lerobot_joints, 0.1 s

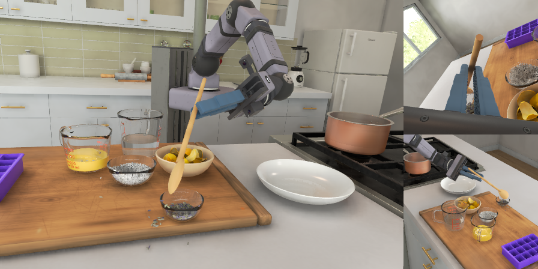R joints 39 50 85 -100 70 -3, 351 -565 185, -32 -94 -13, -68 32 -66, 10. Torso joints 847. Camera 630 -1089 303, -44 85 -27, 88 48 6
{"j1.pos": 39.2, "j2.pos": 50.0, "j3.pos": 85.5, "j4.pos": -99.6, "j5.pos": 70.4, "j6.pos": -2.7, "grip.pos": 8, "t1.pos": 847.0}

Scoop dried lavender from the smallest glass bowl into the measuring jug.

{"j1.pos": 39.2, "j2.pos": 50.0, "j3.pos": 85.5, "j4.pos": -99.6, "j5.pos": 70.4, "j6.pos": -2.7, "grip.pos": 0, "t1.pos": 847.0}
